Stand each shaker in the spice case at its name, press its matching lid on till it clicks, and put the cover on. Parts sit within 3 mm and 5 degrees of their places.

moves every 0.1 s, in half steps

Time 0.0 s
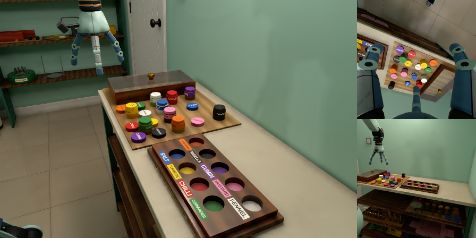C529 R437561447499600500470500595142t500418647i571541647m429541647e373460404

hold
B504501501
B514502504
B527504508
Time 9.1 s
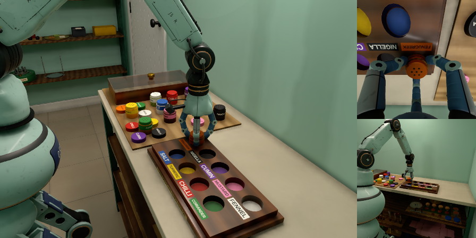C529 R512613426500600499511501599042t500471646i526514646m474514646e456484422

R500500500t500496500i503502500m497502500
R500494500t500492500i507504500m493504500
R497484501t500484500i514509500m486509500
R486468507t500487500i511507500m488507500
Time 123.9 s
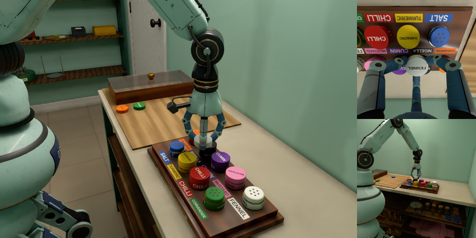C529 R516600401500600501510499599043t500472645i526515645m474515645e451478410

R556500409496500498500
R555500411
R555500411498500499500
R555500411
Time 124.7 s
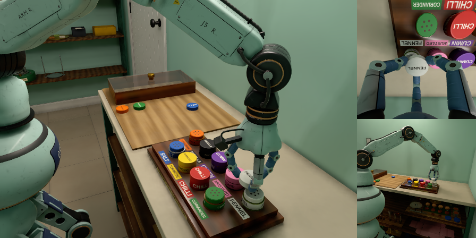C529 R539601364499600500510500599043t500472645i526515645m474515645e465499390

R516504475
hold
hold
hold
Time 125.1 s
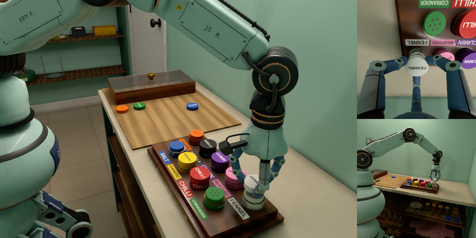C529 R540601362500600500510500599043t500472645i526515645m474515645e466502388

hold
R500514500
R501528503
R501530503
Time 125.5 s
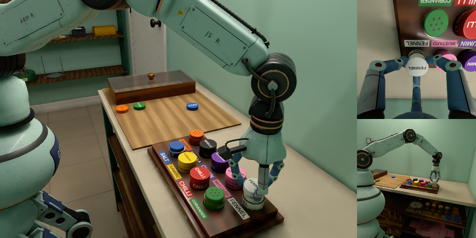C529 R540605363500600500510500599043t500472645i526515645m474515645e466504388

R500522500
hold
R500502500
hold
hold
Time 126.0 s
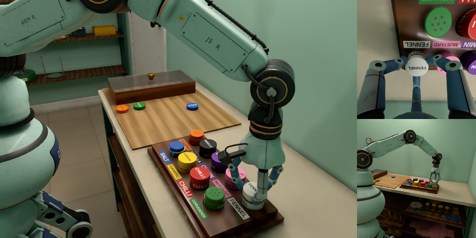C529 R540607363500600500510500599043t500472645i526515645m474515645e467505388

R500508500
R500518500
R500524500
R500528500
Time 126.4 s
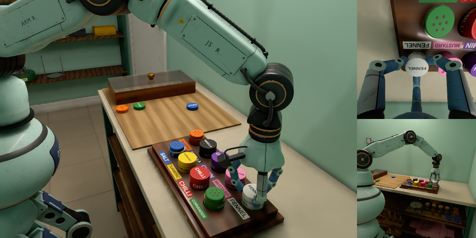C529 R540609363501600500510500599042t500472645i526514645m475515645e468506388

R500528500
Ri472484485m528483485
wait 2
R500510500t500511496i485492494m515491494
R498498499t500501500i500500501m501500500
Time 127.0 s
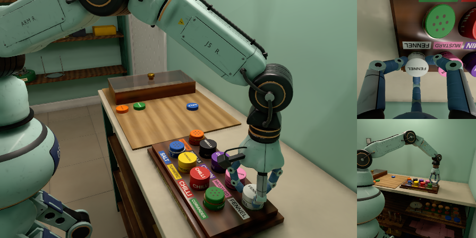C529 R540609363501600500510500599042t500472645i526514645m474515645e468507388

R500496500t500498500i502501500m499501500
R500496500t500496500i503502500m497502500
R500490500t500489500i508505500m491505500
R499480502t500484501i513508501m486508501
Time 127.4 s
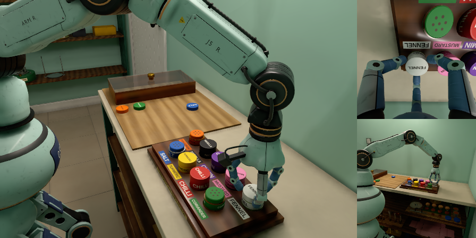C529 R540609363500600500510500599050t500468645i529516645m471517645e467506388

R496466518i510507501m489506501
R491454542t500493501
R486460573
R481476597
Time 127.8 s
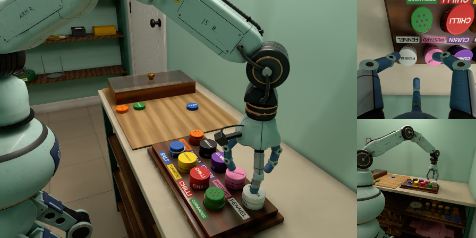C529 R538600372500600500510500599078t500453647i540523646m460524646e464497394

R478490607
R477496609
R477500609
R479500610
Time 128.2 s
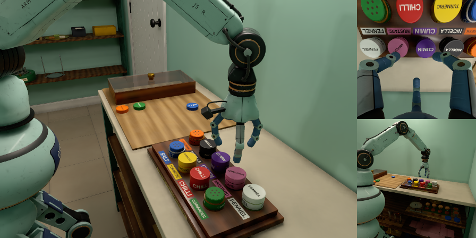C529 R533599395500600499510501599078t500453647i540523646m459524646e461489406

R478500607
R477500609
R477502611
R479500610
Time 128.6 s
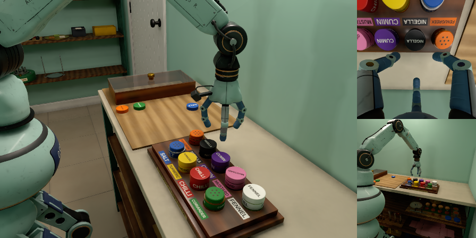C529 R529599420500600499510501599078t500453647i540523646m459524646e458486417

R478500607502500501500
R477500609
R477500609
R477500609
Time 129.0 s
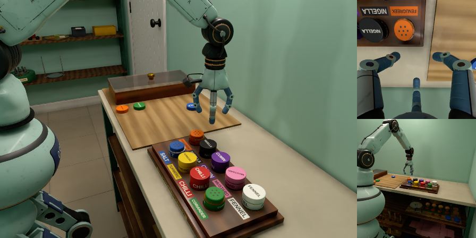C529 R524599440500600499510501599078t500453647i540523646m459524646e455485428

R479500610
R479500610
R477502609
R477502611
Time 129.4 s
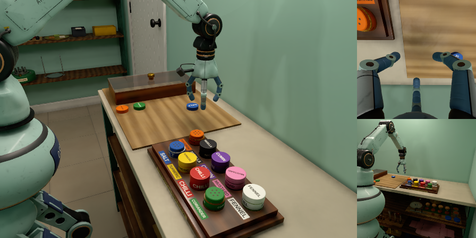C529 R519599467500600499510501599078t500453647i540523646m459524646e453487439

R478506607
R478512607
R478528602
R481544588
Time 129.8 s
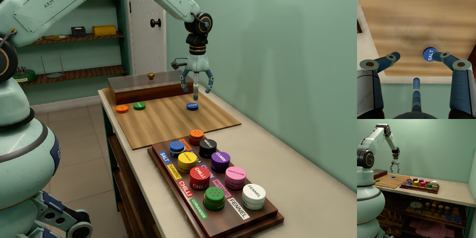C529 R514602491500600499510501599078t500453647i540523646m459524646e452494451

R487552560
R494548531
R498528508
hold
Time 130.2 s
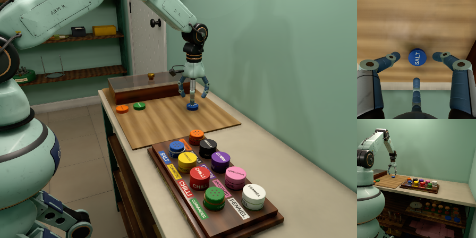C529 R512611499500600499510501599078t500453647i540523646m459524646e453501457

hold
hold
R500522500t500506500i495497500m505497500
R499542502t500512500i490494500m510494500
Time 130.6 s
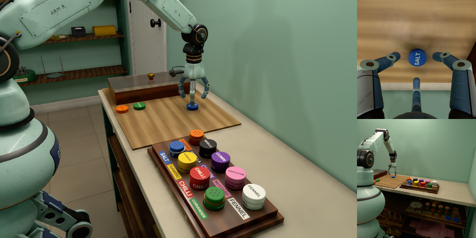C529 R512611499500600500510500599078t500453647i540523646m459524646e454502457

R499544502t500512500i490494500m510494500
R500532500t500512500i490494500m510494500
R500516500t500511500i490494500m510494500
R500506500t500507498i492495498m508495498
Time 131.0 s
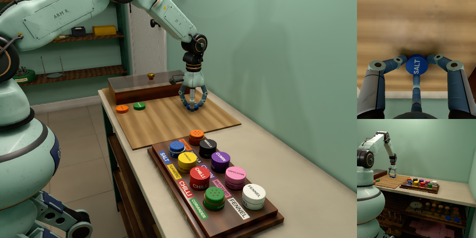C529 R512620499500600500510500599047t500469647i528516647m472516647e455506458

R500502500t500514494i482490492m518490492
Rt500522490i472484485m528484485
Rt500524489i471483484m529483484
hold
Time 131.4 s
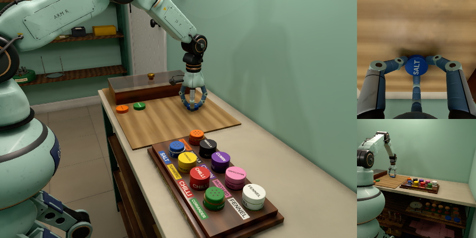C529 R512620499500600500510500599043t500471646i525515646m474515646e455507458

R500496500
R501480498t500523490
R500460496
R496440476
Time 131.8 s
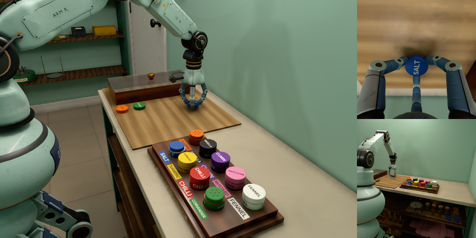C529 R512617499500600500510500599043t500471646i525515646m474515646e454504457

R491428454
R489436430
R486454412
R484472404
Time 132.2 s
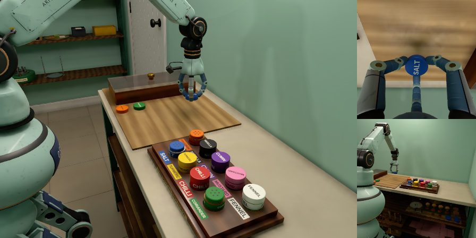C529 R510603484500600500510500599043t500471646i525515646m474515646e450489448

R483484399
R482494398
R482498397
R483500399
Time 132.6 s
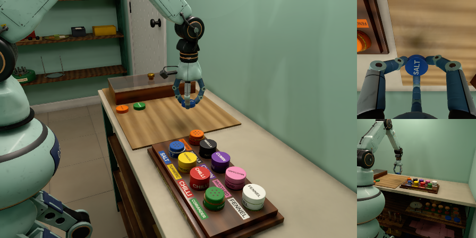C529 R506601465500600500510500599043t500471646i525515646m474515646e447479437

R482500398
R483500399
R483500399
R482500397
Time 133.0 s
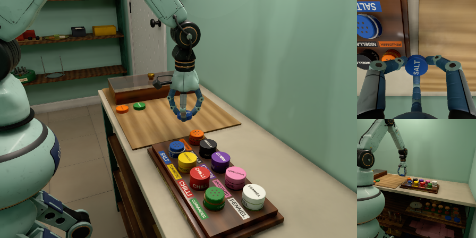C529 R502601440500600501510499599043t500471646i525515646m474515646e444474426

R482500398
R482502398
R483502401
R487504421
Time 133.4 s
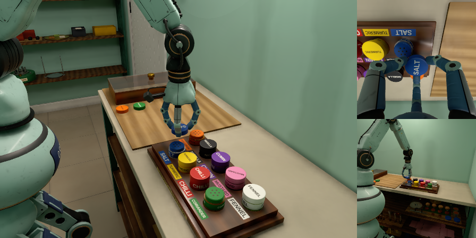C529 R498601420500600501510499599043t500471646i525515646m474515646e443471417

R491506445
R495504473i473482484m527482484
hold
R500500500
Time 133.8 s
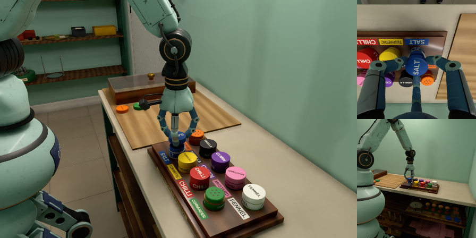C529 R496602410500600500510500599043t500471646i525515646m474515645e443471413

hold
R500502500
R499514502
R499528502
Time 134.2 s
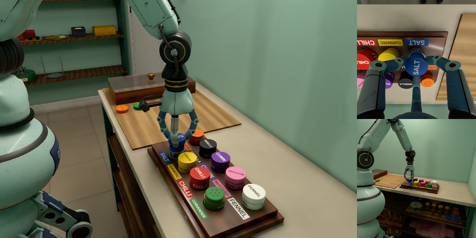C529 R496604410500600500510500599043t500471646i525515646m474515645e444471414

R500528500
R500518500
R500510500
hold
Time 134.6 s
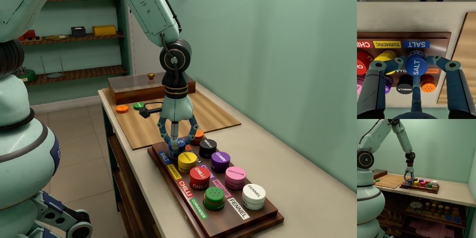C529 R496607410500600500510500599043t500471646i525515646m474515645e446474414

hold
hold
R500508500
R500518500
R500524500
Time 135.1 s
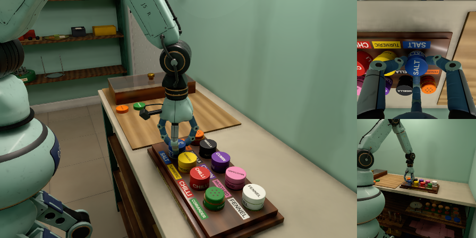C529 R496609410500600500510500599043t500471646i525515645m474515645e447474414

R500530500
R500528500i472484485m528484486
R500524500
hold
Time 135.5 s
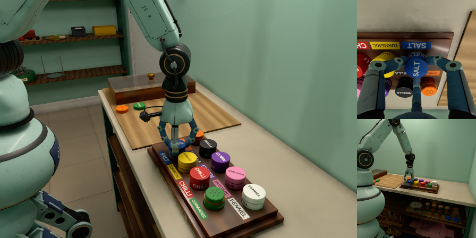C529 R496610410500600500510500599042t500471646i525515645m475515644e448475414

hold
R500504500t500512496i485491495m514491495
R500492500t500499500i500499500m501500500
R500492500t500498500i502501500m499501500
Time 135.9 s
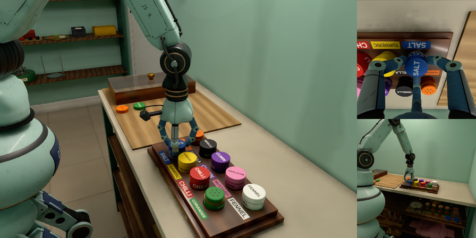C529 R496609410500600500510500599046t500469646i527515646m474516645e448475414

R500492500t500496500i503502500m497502500
R500490500t500490500i508505500m491505500
R498484504t500485500i513508500m486507500
R490470522t500488500i511506501m489506501
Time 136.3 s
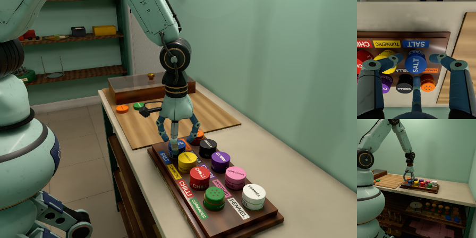C529 R496606411500600500510500599069t500457646i536521646m464521646e446473414

R481460544500498500500m493503501
R470464568500494500500
R462474586500492500500
R458486593500490500500
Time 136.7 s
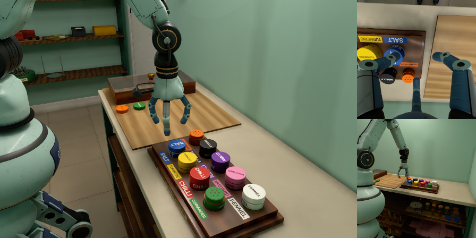C529 R490599424500600500507500600077t500453646i540523647m460523646e438467420

R458492598502488501500
R459496596501488503500
R457500595501490503500
R457502597502490501500
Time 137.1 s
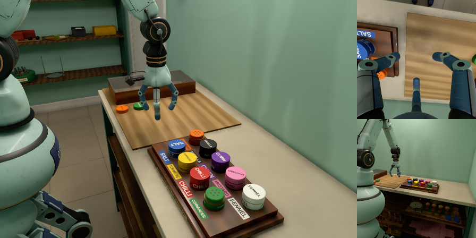C529 R480598448500600499497501600077t500453646i540523647m460523646e433466428

R457500595502490501500
R459500596502490501500
R459500596502490501500
R457500595502488501500
